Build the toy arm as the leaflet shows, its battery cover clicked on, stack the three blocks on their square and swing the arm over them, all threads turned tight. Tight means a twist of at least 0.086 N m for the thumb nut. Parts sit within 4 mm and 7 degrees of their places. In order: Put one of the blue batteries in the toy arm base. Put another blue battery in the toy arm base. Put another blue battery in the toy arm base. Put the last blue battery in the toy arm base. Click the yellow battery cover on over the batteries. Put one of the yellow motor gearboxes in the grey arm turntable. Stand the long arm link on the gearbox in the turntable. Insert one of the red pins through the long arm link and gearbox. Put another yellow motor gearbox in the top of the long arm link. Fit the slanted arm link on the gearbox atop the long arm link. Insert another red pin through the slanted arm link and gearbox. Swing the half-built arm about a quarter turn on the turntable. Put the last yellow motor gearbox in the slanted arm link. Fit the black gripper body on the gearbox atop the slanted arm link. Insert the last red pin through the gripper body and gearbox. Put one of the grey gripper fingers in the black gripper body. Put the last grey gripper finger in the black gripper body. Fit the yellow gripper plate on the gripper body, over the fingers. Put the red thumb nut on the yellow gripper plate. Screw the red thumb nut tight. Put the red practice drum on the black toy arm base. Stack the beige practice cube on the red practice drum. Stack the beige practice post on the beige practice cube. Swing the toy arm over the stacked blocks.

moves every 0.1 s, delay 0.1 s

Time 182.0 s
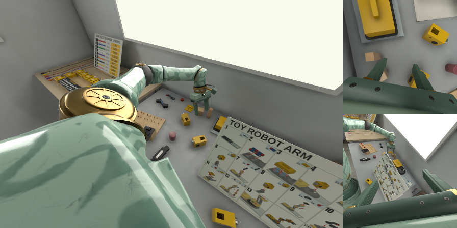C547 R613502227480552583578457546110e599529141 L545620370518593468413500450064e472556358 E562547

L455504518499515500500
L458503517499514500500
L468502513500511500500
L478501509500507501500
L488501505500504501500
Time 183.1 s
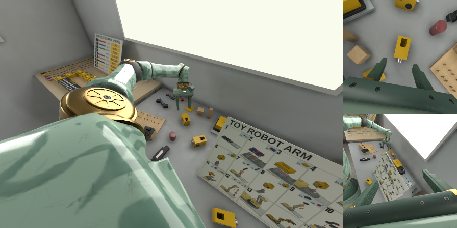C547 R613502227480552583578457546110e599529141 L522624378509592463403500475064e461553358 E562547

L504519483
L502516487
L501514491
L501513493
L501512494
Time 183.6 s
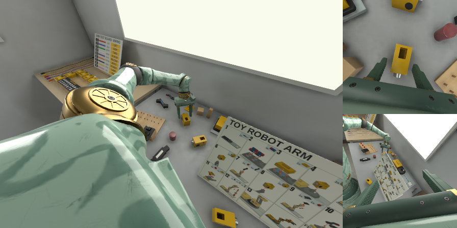C547 R613502227480552583578457546110e599529141 L524634371509592463403500476064e461556357 E562547

L501506497
L500502499
hold
hold
L499499500500500500460
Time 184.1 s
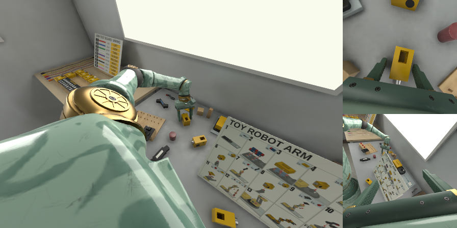C547 R613502227480552583578457546110e599529141 L525637369509592463403500476064e462558357 E562547

L499499500500500500460
L500499499500500500460
L500499499500500500490
L500498500500500500490
L500492500500500500490
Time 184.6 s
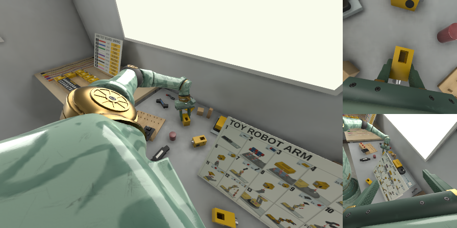C547 R613502227480552583578457546110e599529141 L525637369509592463403500476037e461558357 E562547

L500486500
L500485500
L500488500
L499493500
hold
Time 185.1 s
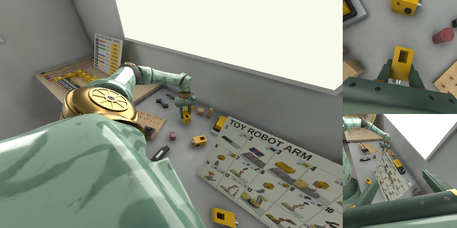C547 R613502227480552583578457546110e599529141 L525631369509592463403500476037e460555358 E562547

hold
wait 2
Le502493502
Le503488503
L500498500e504487503
Le504488502
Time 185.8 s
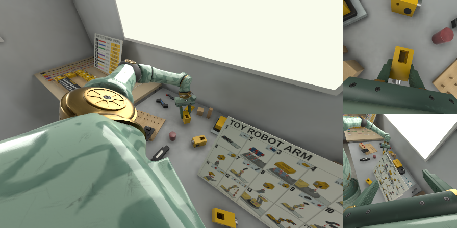C547 R613502227480552583578457546110e599529141 L525631369509592463403500476037e460552358 E562547

Le504489502
Le505489502
Le505489502
Le506488502
Le505488501
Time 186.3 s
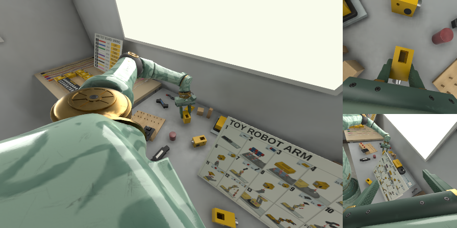C547 R613502227480552583578457546110e599529141 L525631369509592463403500476037e463546359 E562547

Le507487501
Le508487501
Le509487501
Le508487500
L499499500
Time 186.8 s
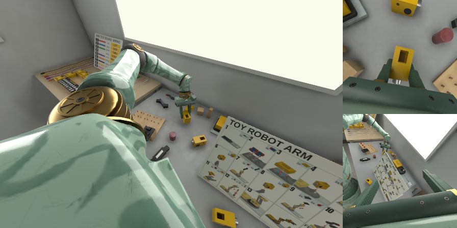C547 R613502227480552583578457546110e599529141 L525631369510592463403500476037e467539360 E562547

hold
hold
hold
L506487497502493501500
L513473494503486502500e485492499
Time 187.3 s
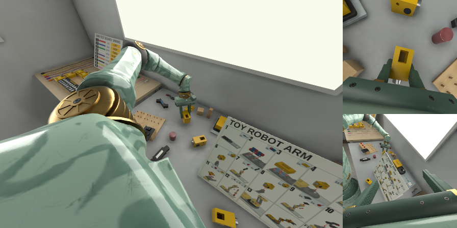C547 R613502227480552583578457546110e599529141 L525630369510593463403500475037e469538360 E562547

L519463492504481503500e484496499
L523459490504478505500e488499499
L529460487504475505500e496495499
L533466485504474504500
L539474482503473502500
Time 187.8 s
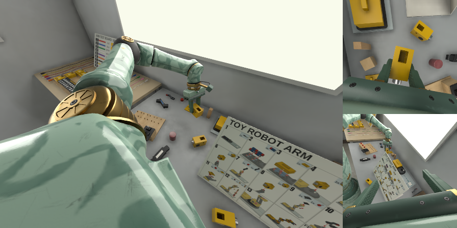C547 R614502227480552583578457546110e599529141 L538610364515596476422497438037e463535360 E562547

L543484479502473500500
L546491478502473498500
L547497477502474498500
L547499477502475498500
L547500478502475498500e543495493
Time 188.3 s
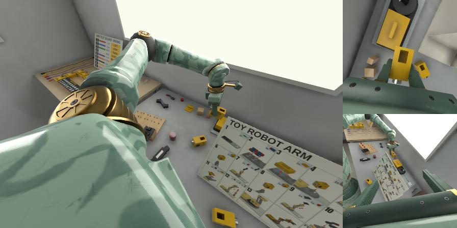C547 R614503227480552583578457546110e599529141 L563604352524597490461500408037e478531360 E562547

L547500477501475498500e547493489
L547500478501475498500e546496486
L546500479502475498500
L545502478502474498500
L544506479502474497500
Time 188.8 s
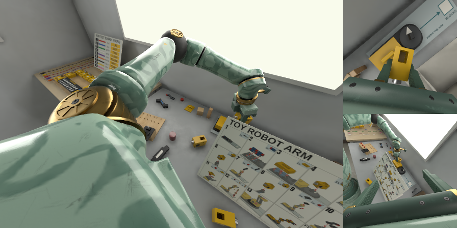C547 R613502227480553583578457546110e599529141 L589604340528596505509503400037e503529353 E562547

L542511480502475497500
L540518481501476495500
L535523484501479494500
L526522488501484495500
L517516492501488496500
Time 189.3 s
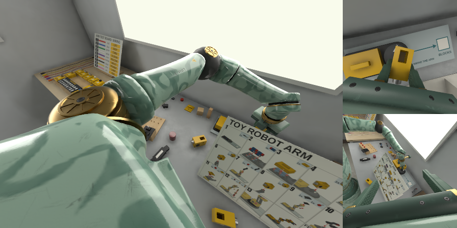C547 R613502227480553583578457546110e599529142 L610613330529594519550502413037e527536338 E562547

L508508496501493497500
hold
hold
L500500501
hold
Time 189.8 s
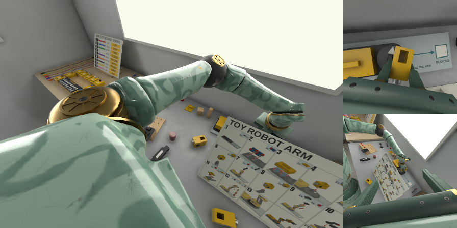C547 R613502227480552583578457546110e599529142 L614616328530593522557501418037e531540333 E562547

hold
L498501510
L497503520500500499500
L497506520499500498500
L497509515
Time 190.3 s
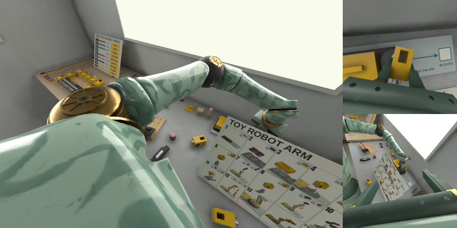C547 R613502227480552583578457546110e599529141 L613617334531592522557500418037e530541334 E562547

L498510508
L499508502
L500508499
L499508500
hold
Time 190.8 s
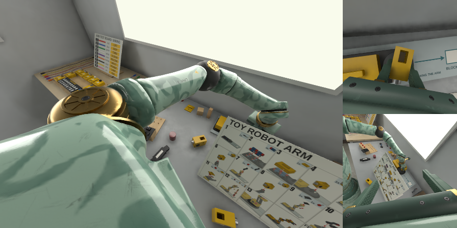C547 R613502227480552583578457546110e599529142 L613623337532592522557499418037e529544335 E562547

L500501500
hold
hold
L500504500
L500509500
L500510500
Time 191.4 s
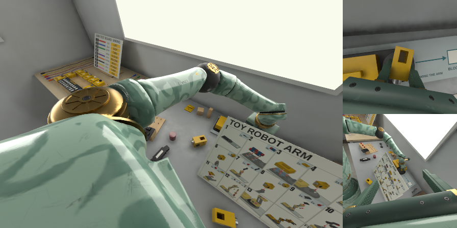C547 R613502227480552583578457546110e599529142 L613625337532592522557499418037e529546335 E562547

L500509500
L500505500
hold
hold
L500502500500501500516
hold
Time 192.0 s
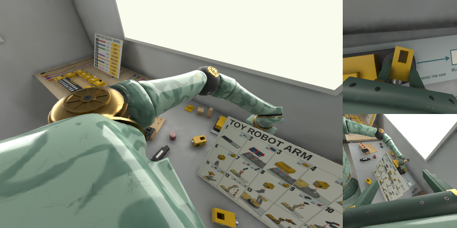C547 R613502227480552583578457546110e599529142 L613628337532592522557499418037e529548334 E562547

hold
hold
hold
L499499500
hold
